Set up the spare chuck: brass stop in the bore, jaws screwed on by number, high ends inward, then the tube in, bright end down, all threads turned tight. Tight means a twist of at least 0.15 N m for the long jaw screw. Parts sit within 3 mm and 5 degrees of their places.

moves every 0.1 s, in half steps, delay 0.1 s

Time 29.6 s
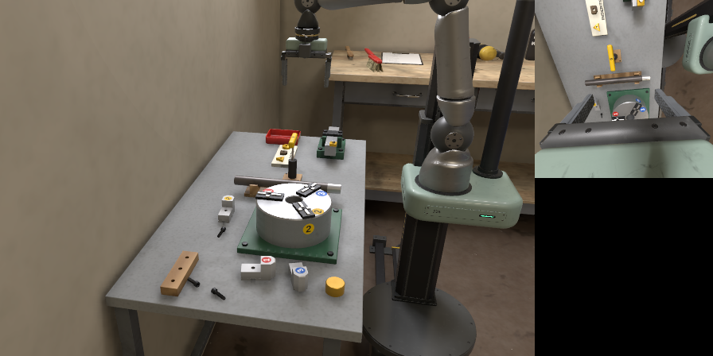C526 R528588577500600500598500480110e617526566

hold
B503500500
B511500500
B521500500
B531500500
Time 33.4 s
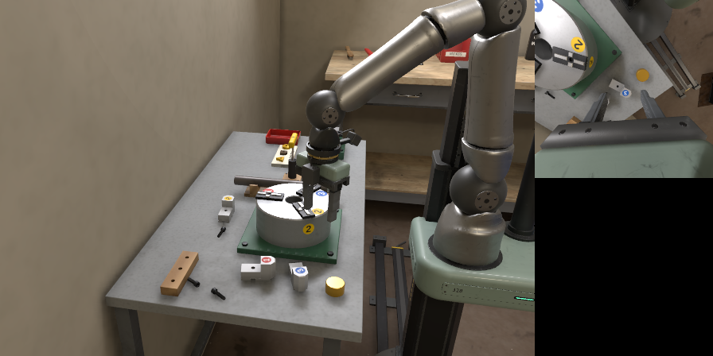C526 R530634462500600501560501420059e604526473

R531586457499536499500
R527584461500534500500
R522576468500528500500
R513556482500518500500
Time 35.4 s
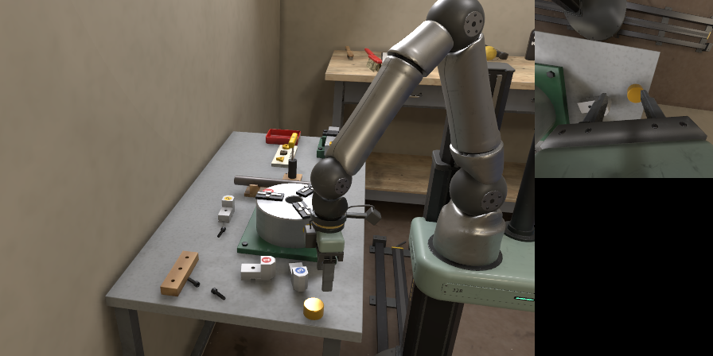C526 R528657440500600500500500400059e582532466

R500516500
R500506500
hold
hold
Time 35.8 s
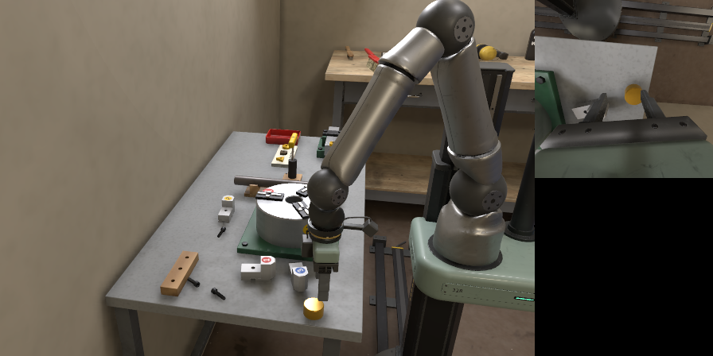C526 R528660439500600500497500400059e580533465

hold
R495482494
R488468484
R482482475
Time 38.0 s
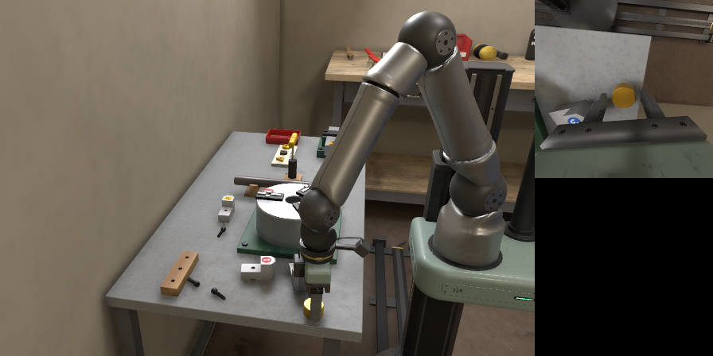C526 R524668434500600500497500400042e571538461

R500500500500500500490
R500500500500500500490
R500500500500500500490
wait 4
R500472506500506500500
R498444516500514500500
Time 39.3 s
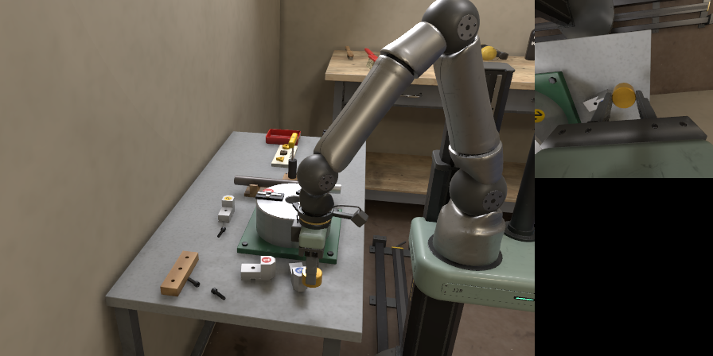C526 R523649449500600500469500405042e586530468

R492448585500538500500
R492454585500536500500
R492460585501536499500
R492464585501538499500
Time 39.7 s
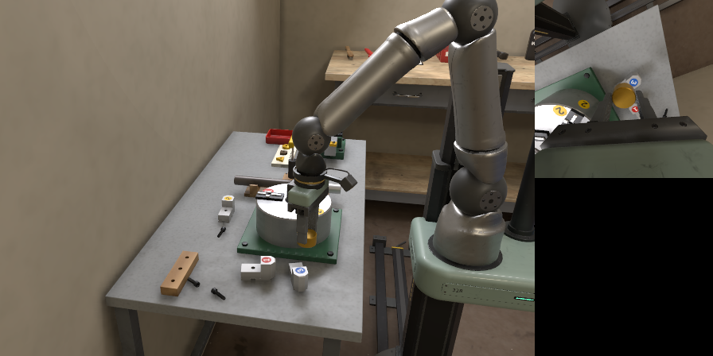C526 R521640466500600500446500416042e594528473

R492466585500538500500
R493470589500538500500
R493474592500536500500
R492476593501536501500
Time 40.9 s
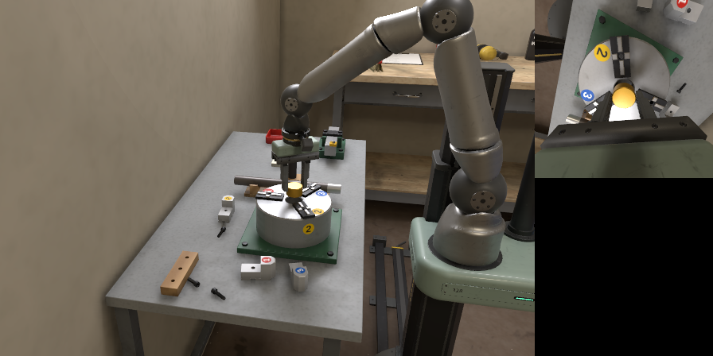C526 R518640513500600500405500468042e586530483

hold
R500498500
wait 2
R500512500
R500524500
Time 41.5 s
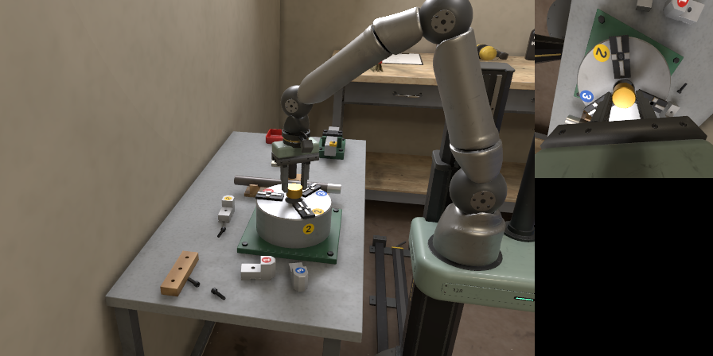C526 R518641513500600500405500468042e586531483

R499522501
R500514500
hold
hold
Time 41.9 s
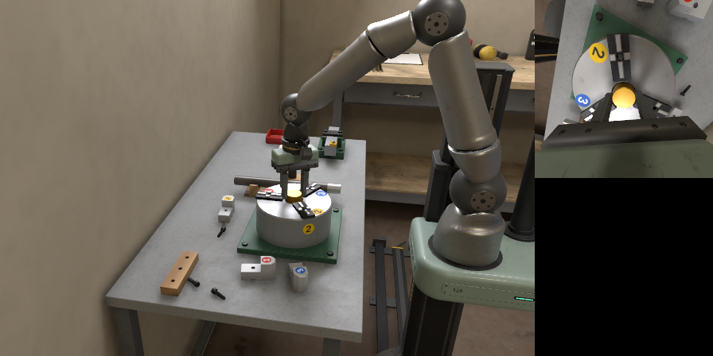C526 R517645513500600500405500468042e583531483

R500498500
hold
R500500500500500500510
R500500500500500500508
R501496499
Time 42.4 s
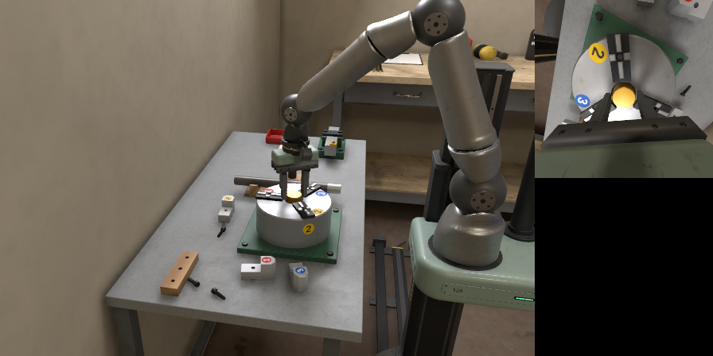C526 R517645513500600500405500468051e583531483

R499478493500494500500
R492462480500484500500
R479472448500464500500
R467490421500448500500
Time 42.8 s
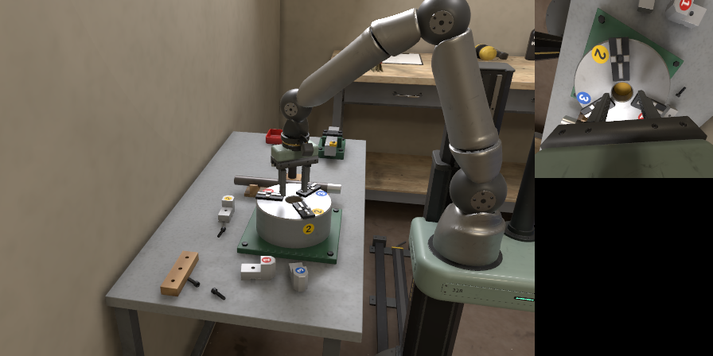C526 R516640509500600500409500459050e586530481

R463506411500440500503
R463514411500438500500
R464522413500436500500
R467528416500436500500e463514493
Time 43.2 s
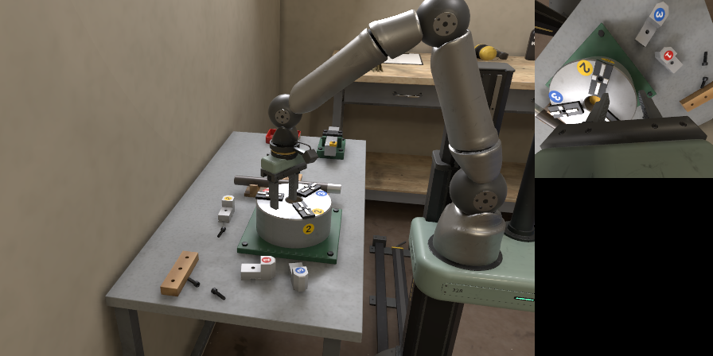C526 R508641490500600500437500423053e581532478

R467532416500438500500
R467538418500440500500
R470546427499444499500
R475548441497454500500
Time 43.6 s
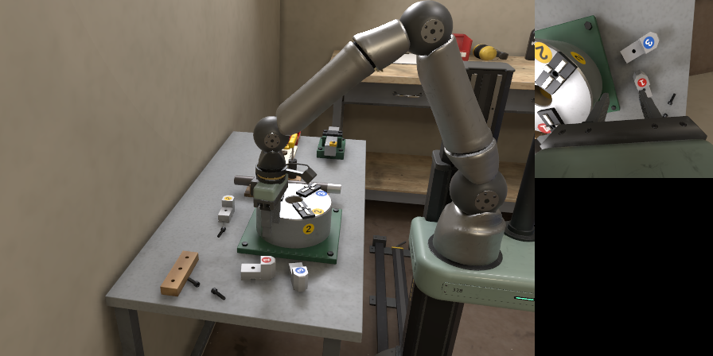C526 R500651470501600500484501401053e571537476

R484542466499470501500
R495532486501486501500
R500518497500496500500
hold
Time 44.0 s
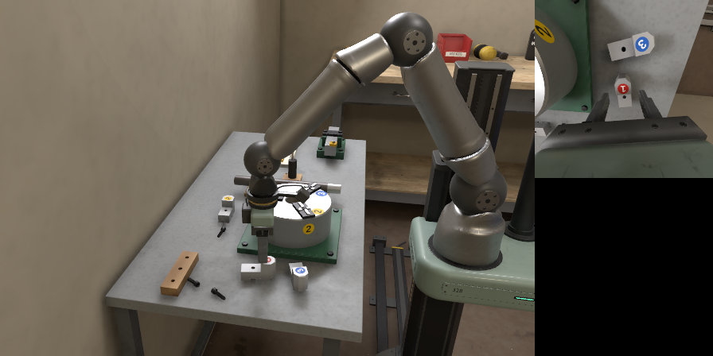C526 R498658465500600501499501400053e565540474

hold
R500500500
hold
hold
R501518501
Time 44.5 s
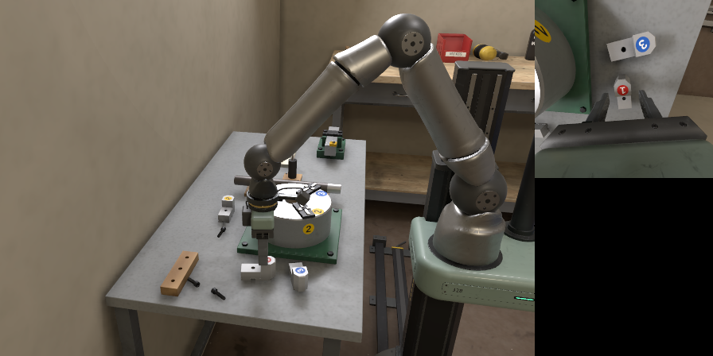C526 R498658465500600500499500400053e565540475

R501536501
R500542500
R500538500
R500532500
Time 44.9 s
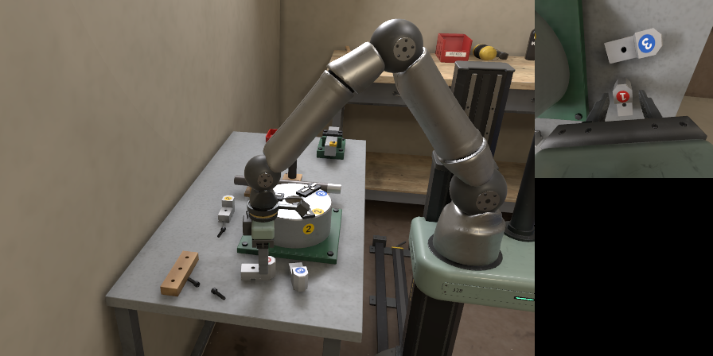C526 R498666465500600500499500400053e561543474

R500522500
R500510500
hold
hold
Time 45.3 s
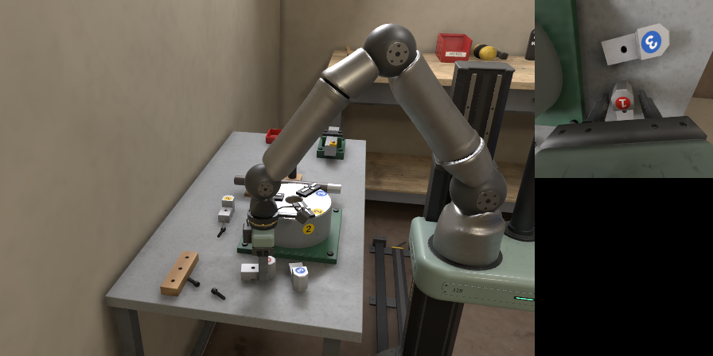C526 R498669465500600500499500400053e559544474

R500500500500500500460
R500500500500500500460
R500500500500500500460
R500500500500500500490
R500500500500500500490
R500500500500500500490
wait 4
R501476501
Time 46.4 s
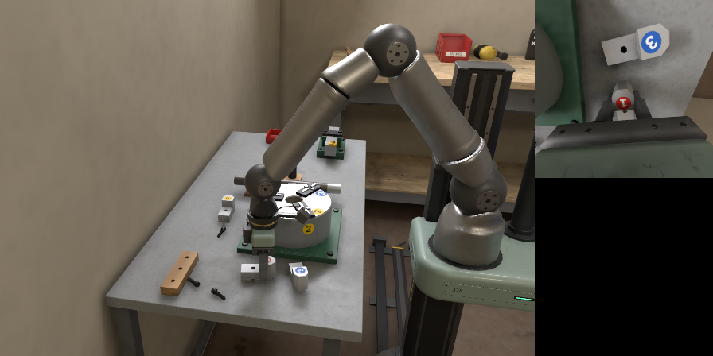C526 R498669465500600500499500400032e559544474

R501448504500502500500
R502424514500506500500e545470513
R503414530500506500500e553466519
R509414547500506500500
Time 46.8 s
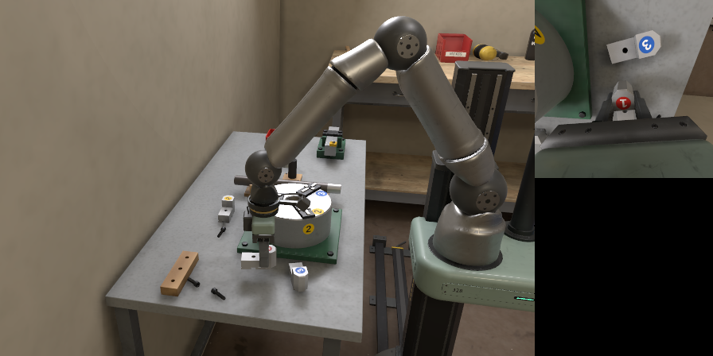C526 R498654469500600500496500400032e568538476

R511422558500508500500
R512432571500510500500
R513442581500508500500
R513454587500508500500
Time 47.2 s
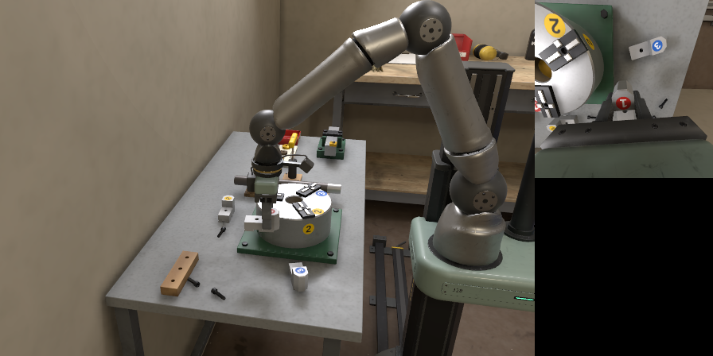C526 R501640481500600500490500400032e578533480

R516464590500508500500
R517474594501508499500
R517484594501508499500
R514502585500508500500
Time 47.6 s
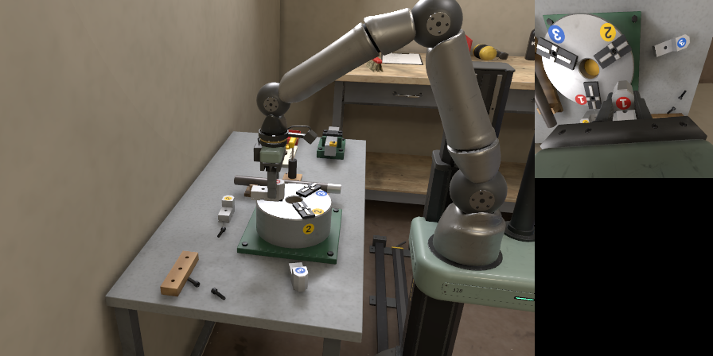C526 R505633502501600500484500401032e582532484

R512516571501506501500
R507524543
R502526514
R500516503
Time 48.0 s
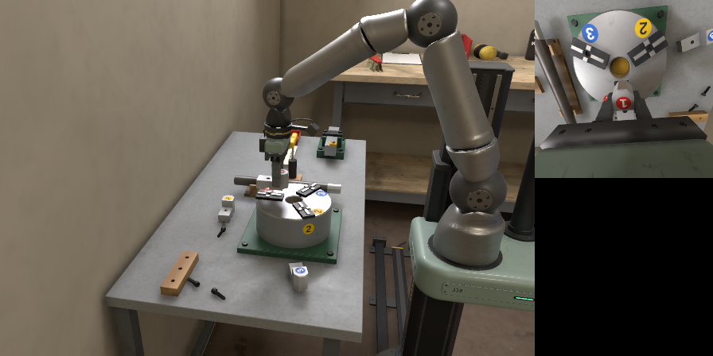C526 R507637514500600500481500402032e580533488

R500506500
hold
hold
hold
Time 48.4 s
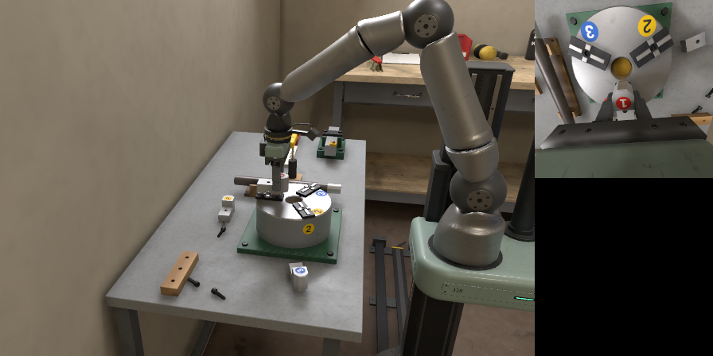C526 R507639515500600500481500402032e580533488

R500508500e498502510
R500516503
R500518503
R500512500
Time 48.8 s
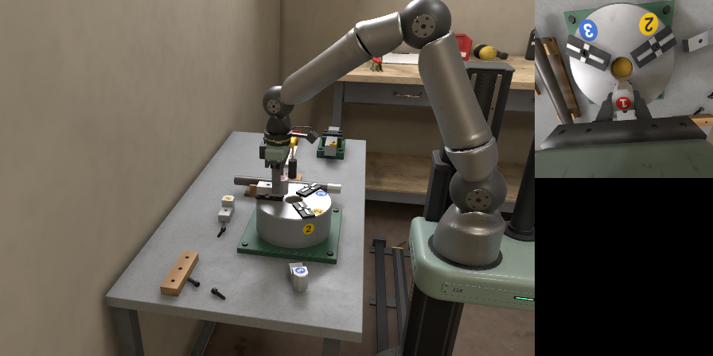C526 R507642515500600500481500402032e579534489

hold
R500502500
hold
hold
R500502500500500500512
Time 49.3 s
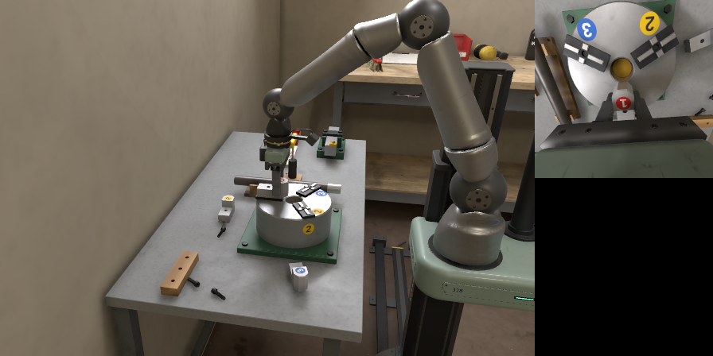C526 R507642515500600500481500402032e578534489

hold
hold
hold
R500488500
R500468500
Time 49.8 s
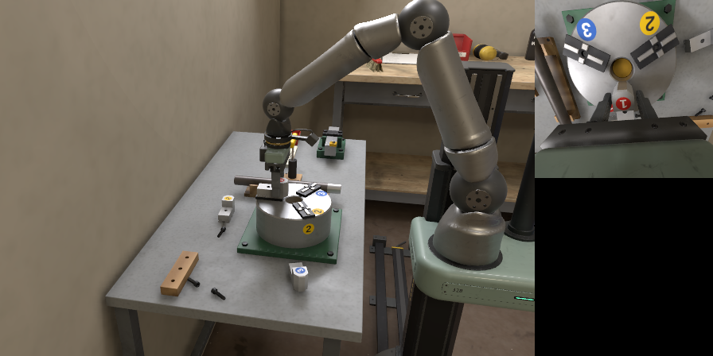C526 R507642515500600500481500402044e579534489

R494450503500490500500
R484442509500470500500
R468456522500454500500
R449482534500444500500
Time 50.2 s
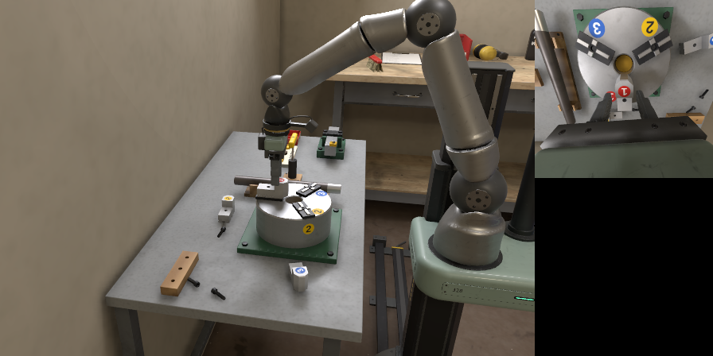C526 R503630517500600500501500400044e580533489

R439506538499438499508
R441520536500438500500
R445530535500438500500
R449536534500438500500
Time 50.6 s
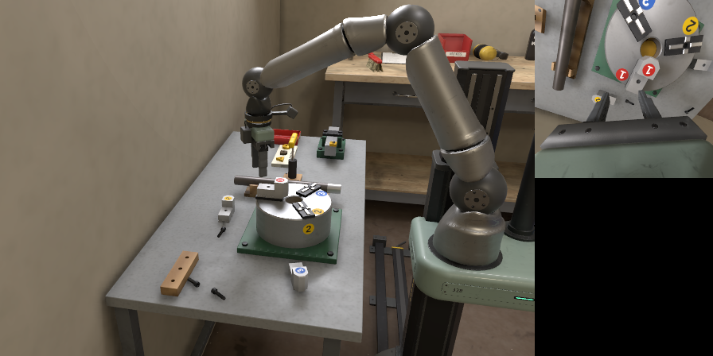C526 R492633524501600500541500409052e569541497

R451538532501440501500
R452540531500440503500e462544544
R452544531499438501500e462548547
R455548531500438500500e461552540
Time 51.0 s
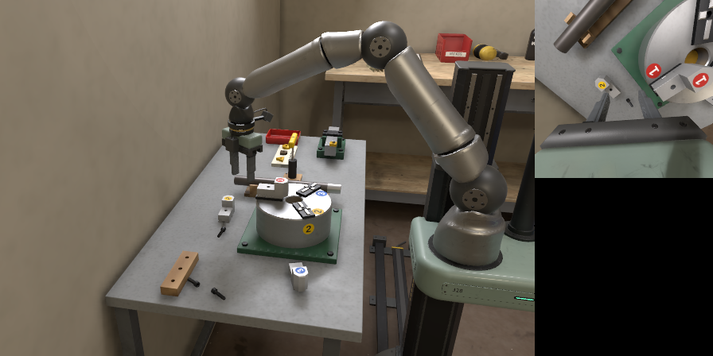C526 R480643533501600499582499443052e559551507

R458552526501442501500e464552534
R464556523501448501500
R474550516501460501500
R487538507500478500500
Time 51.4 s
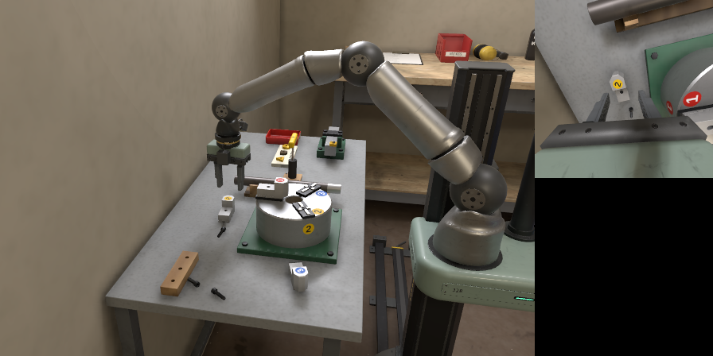C526 R472655538501600500598499479052e552562514

R497524503499490501500
hold
hold
hold
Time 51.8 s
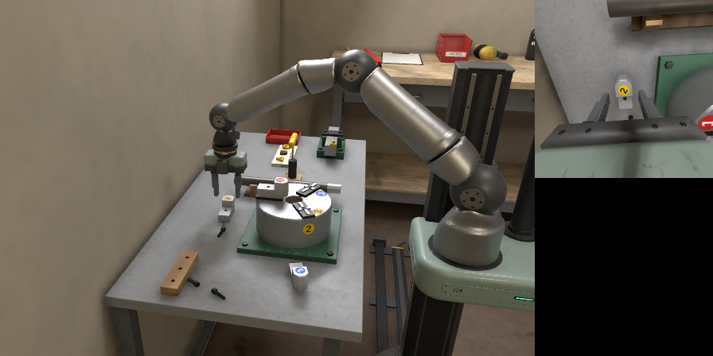C526 R471658538500600500599500483052e551564515

hold
R500518500
R500538500
R500544500
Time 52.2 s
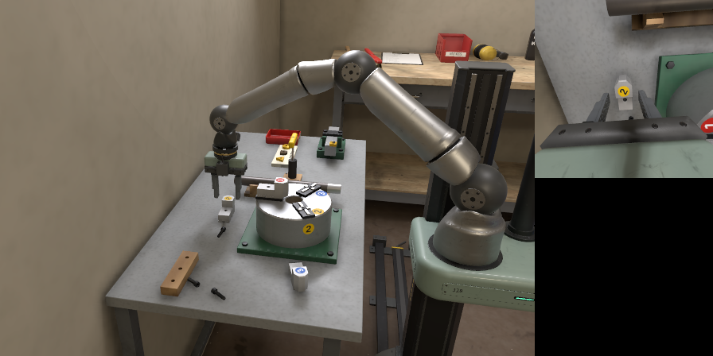C526 R471662538500600499599500483052e550565515

R500538500
R500530500
R500522500
hold
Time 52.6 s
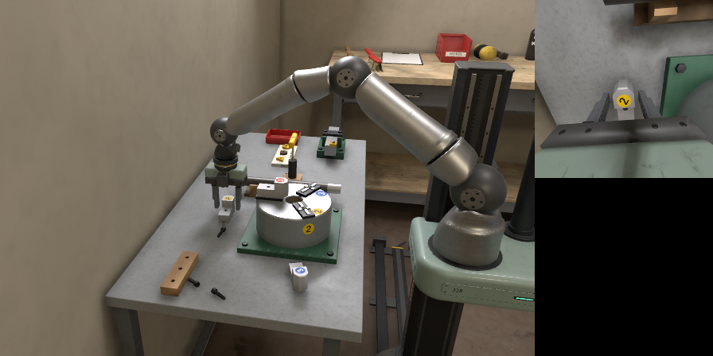C526 R471669538500600499599500483052e548568516

hold
R500500500500500500460
R500500500500500500460
R500500500500500500460
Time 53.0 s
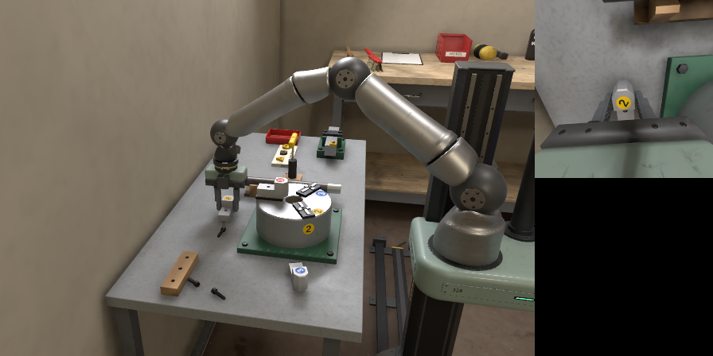C526 R471669538500600500599500483032e548568516

hold
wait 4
R501476499500498500500
R504448499500494500500
R513424490500490500500
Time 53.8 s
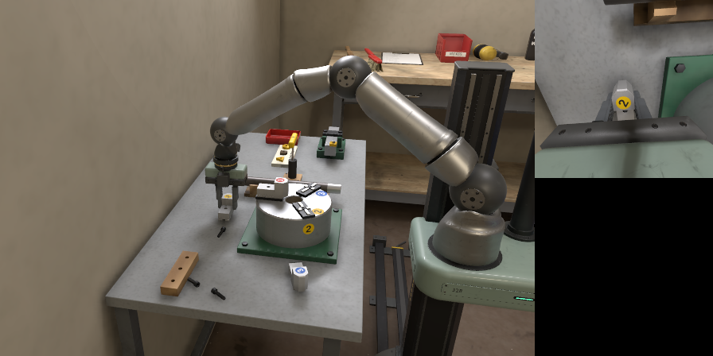C526 R472664538500600500599500485032e550566515

R522412482500488500500
R533410474500486500500
R543416470500486500500
R552422465500484500500
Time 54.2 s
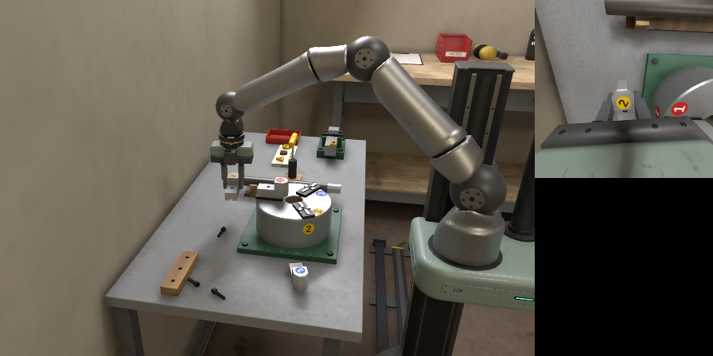C526 R479645533500600500600500495032e560552511

R556428461500484500500
R561434457500484497500
R565440452500482497500
R571448450500484500500
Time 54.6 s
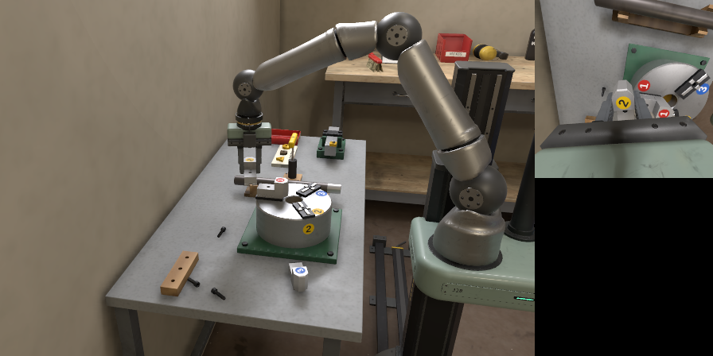C526 R494629522500600500599500510032e574539503

R572458448500484500500e573454461
R575468446499484499500
R578482446499484499500
R577506444499484499500
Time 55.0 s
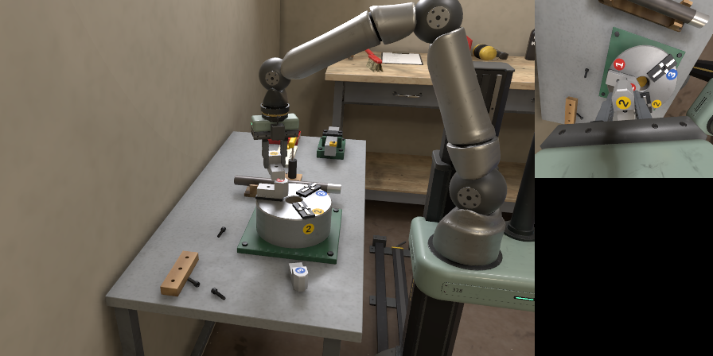C526 R509623511500600500598500521032e591530492

R569530448499486499500
R549550465500488500500
R527562480500488500500
R512554492
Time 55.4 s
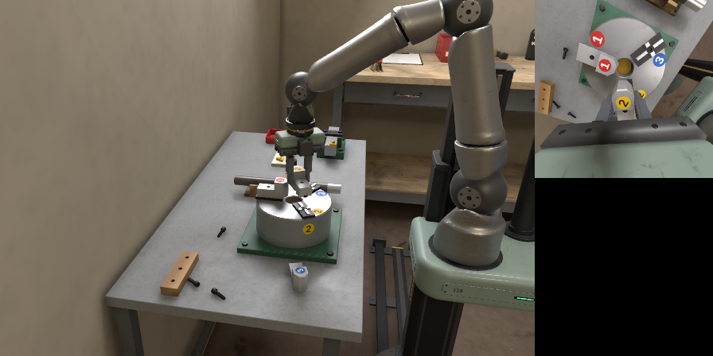C526 R520634503500600500595500531032e596528487

R503534497
R500516500500498500500
hold
hold
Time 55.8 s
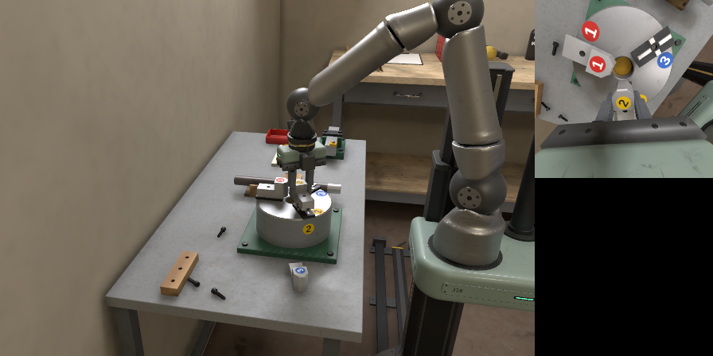C526 R521639502500600500595500532032e594529489

hold
R500500500
hold
R500504500
R503512500500502500500
R503518500
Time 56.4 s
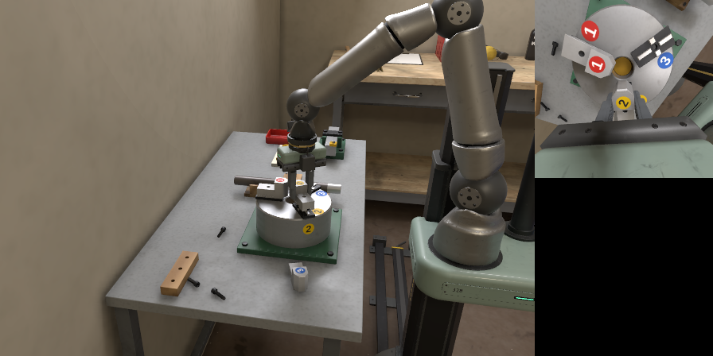C526 R521640502500600500595500532032e593529489

R500516500
R500508500
R500502500
hold
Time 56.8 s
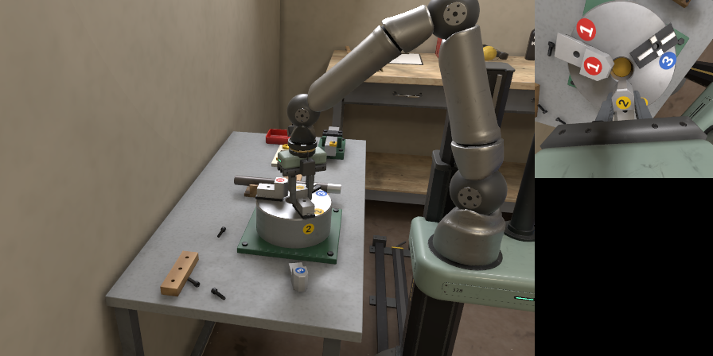C526 R521642502500600500595500531032e592529490

hold
R500502500500500500512
hold
hold
hold
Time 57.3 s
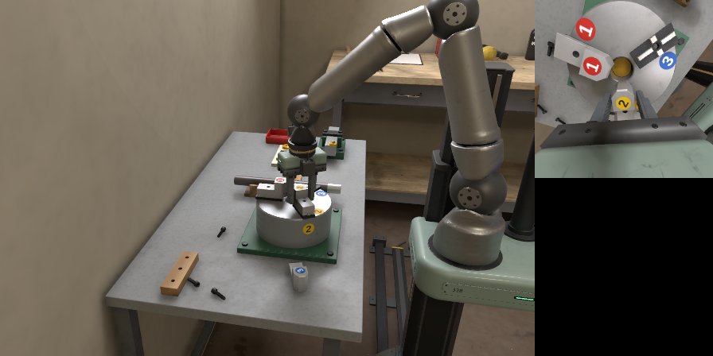C526 R521642502500600500595500531044e592529490

R500488500
R500464500
R499446487
R497440462
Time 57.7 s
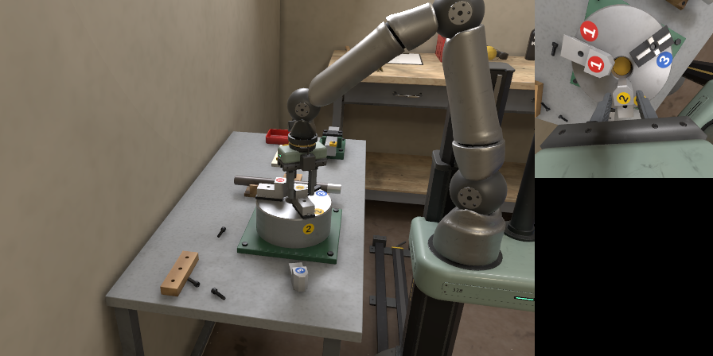C526 R521634500500600500595500531044e596528487

R495460433500502500508
R496498411500506500500
R494528401500510500500
R494544401500514500500e470508503
